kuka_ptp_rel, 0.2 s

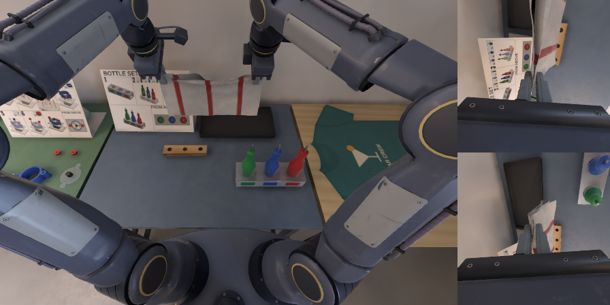R joints -25 23 10 71 -33 78 -55, 526 -78 425, 39 0 -92, -92 0 -39, 7. L joints -12 16 9 75 -31 76 -70, 528 195 425, 39 3 -92, -92 2 -39, 7. Torso joints 571. Base. Head 0 55. Camera 44 2 734, 57 0 -82, 0 -100 0

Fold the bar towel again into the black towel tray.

R: PTP_REL {A1 4.16, A2 -2.19, A3 -0.94, A4 2.18, A5 -0.11, A6 -4.79, A7 -4.08}
R: GRIP(5.2)
L: PTP_REL {A1 -6.21, A2 4.75, A3 0.02, A4 -0.98, A5 -8.35, A6 0.18, A7 6.37}
L: GRIP(6.2)
